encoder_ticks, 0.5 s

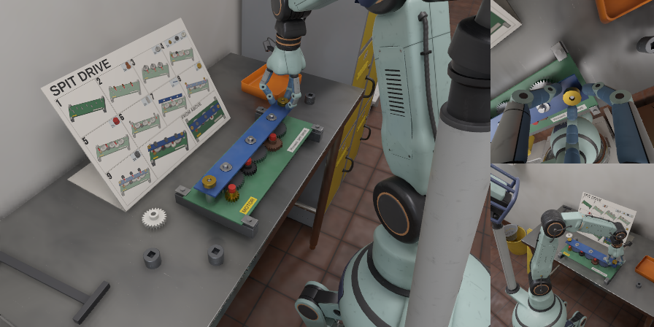R joints 37 8 104 8 60 110, 344 -252 958, -1 1 -100, -87 -50 0, 37, tips 0 -27 147, 23 13 146, -23 13 147. Torso joints 164. Base. Camera 9 547 1499, 36 -65 -67, -87 -50 1
2467,2136,3236,2138,2726,3298,37,0,-27,147,23,13,146,-23,13,147,164,0,0,2048

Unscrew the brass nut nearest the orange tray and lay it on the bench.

2466,2137,3236,2134,2727,3784,11,0,-18,147,15,9,147,-18,10,147,164,0,0,2048
